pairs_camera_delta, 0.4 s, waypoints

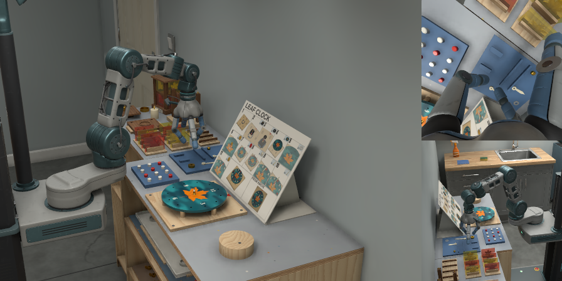R -83 -7 2098, 2 94 35, 98 -9 20, 22, tips 0 -20 157, 124 0 138, 0 20 157, -124 0 138. Base. Camera 871, 0 -93 -38

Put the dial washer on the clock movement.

position x=+31 y=-12 z=+37 rotation rx=-0.7 ry=-23.8 rz=-9.5 grip=+1 thumb thumb_x=+0 thumb_y=+0 thumb_z=+0 index index_x=+0 index_y=+0 index_z=+0 middle middle_x=+0 middle_y=+0 middle_z=+0 ring ring_x=+0 ring_y=+0 ring_z=+0 | base forward=+0 left=+0 turn_left=+0.0
